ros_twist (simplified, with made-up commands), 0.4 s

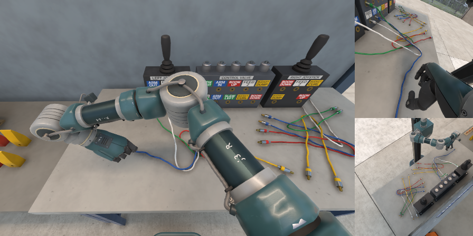R 397 195 71, 28 1 -96, -26 -96 -9, 21, tips 17 22 106, 17 71 108, 6 44 74, -10 40 66, -21 39 60. Base. Head 0 47. Camera 133 1 520, 68 0 -73, 0 -100 0

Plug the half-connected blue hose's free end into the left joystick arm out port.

twist: {linear: {x: 0.020, y: 0.034, z: 0.000}, angular: {x: -0.04, y: -0.15, z: 1.39}}
gripper: {position: 0.016}
thumb: {thumb_x: 0.001, thumb_y: -0.002, thumb_z: 0.000}
index: {index_x: 0.000, index_y: -0.009, index_z: 0.000}
middle: {middle_x: 0.000, middle_y: 0.000, middle_z: 0.000}
ring: {ring_x: 0.000, ring_y: 0.000, ring_z: 0.000}
little: {little_x: 0.000, little_y: 0.000, little_z: 0.000}
cmd_vel: {linear: {x: 0.000, y: 0.000}, angular: {z: 0.000}}
head: {pan: 0.00, tilt: 0.00}
